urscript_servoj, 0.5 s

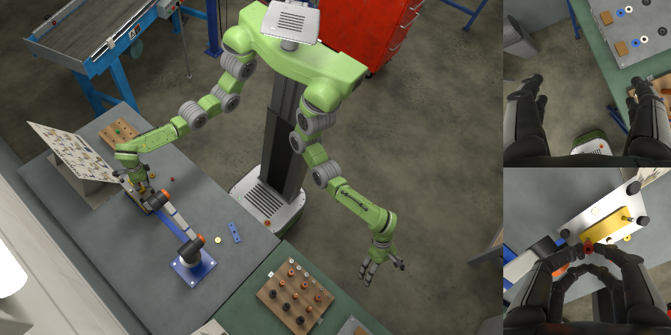R joints 4 28 55 20 133 130 -111, 635 -233 190, 0 0 -100, -50 -86 0, 10, tips 19 -11 147, 18 15 146, -18 6 146, -18 -5 146. L joints 70 -7 76 53 37 -112 121, 269 719 260, 17 47 -87, 91 -42 -5, 126, tips 18 74 147, 18 -74 147, -18 -74 147, -18 74 147. Torso joints 753. Base. Camera 845 541 1505, -39 -32 -86, -68 73 4
servoj([0.0674, 0.4874, 0.9671, 0.3504, 2.3212, 2.2717, -1.9337]) # right
rq_move(234) # right
set_thumb([0.019, -0.011, 0.147]) # right
set_index([0.018, 0.015, 0.146]) # right
set_middle([-0.018, 0.006, 0.146]) # right
set_ring([-0.018, -0.005, 0.146]) # right
servoj([1.2260, -0.1200, 1.3349, 0.9165, 0.6418, -1.9623, 2.1147]) # left
rq_move(0) # left
set_thumb([0.018, 0.074, 0.147]) # left
set_index([0.018, -0.074, 0.147]) # left
set_middle([-0.018, -0.074, 0.147]) # left
set_ring([-0.018, 0.074, 0.147]) # left
set_torso([0.753])
set_base([0.000, 0.000, 0.0000])

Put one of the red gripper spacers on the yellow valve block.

servoj([0.0690, 0.4740, 0.9041, 0.3861, 2.3644, 2.2037, -1.8917]) # right
rq_move(255) # right
set_thumb([0.019, -0.002, 0.143]) # right
set_index([0.018, 0.000, 0.140]) # right
set_middle([-0.018, -0.007, 0.139]) # right
set_ring([-0.018, 0.008, 0.140]) # right
servoj([1.2260, -0.1210, 1.3358, 0.9172, 0.6420, -1.9629, 2.1149]) # left
set_base([0.000, 0.000, 0.0001])
